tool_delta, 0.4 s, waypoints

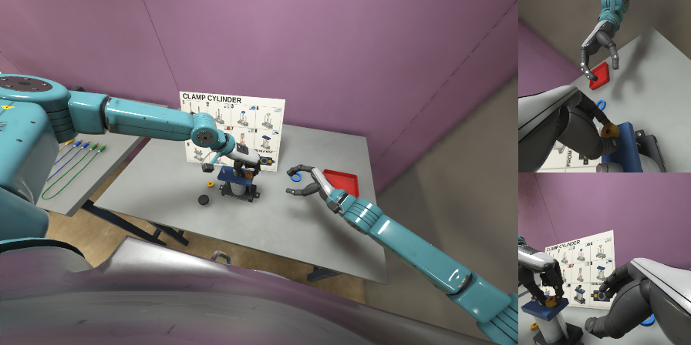R 104 479 308, -84 50 23, 15 -19 97, 46, tips 15 16 124, 21 77 125, 4 77 125. L -37 490 345, -1 100 0, -99 -1 -15, 10, tips 15 -29 124, 16 -64 126, 7 -44 63. Base. Head 14 54. Camera 634, 0 81 58, 100 0 0

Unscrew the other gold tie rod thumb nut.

R500500500500500500499t500500500i500500500m500500501 L500500501500501437490t501486496i502516495m500500500
